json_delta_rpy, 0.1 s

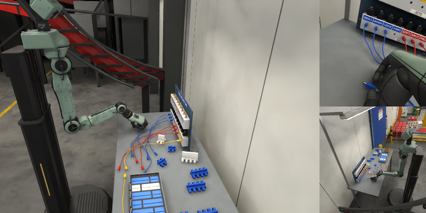R 546 140 5, 7 27 -96, 97 -24 1, 11, tips 22 35 129, 23 77 131, 8 53 87, -13 49 78. Base. Camera 387 -1327 885, 19 88 -43, 98 -21 1

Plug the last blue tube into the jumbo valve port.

{"arm": {"position": {"x": -0.5, "y": -0.4, "z": -1.0}, "rotation": {"roll": 0.0, "pitch": 0.0, "yaw": -0.5}, "middle": {"middle_x": 0.0, "middle_y": -0.1, "middle_z": 1.1}}}
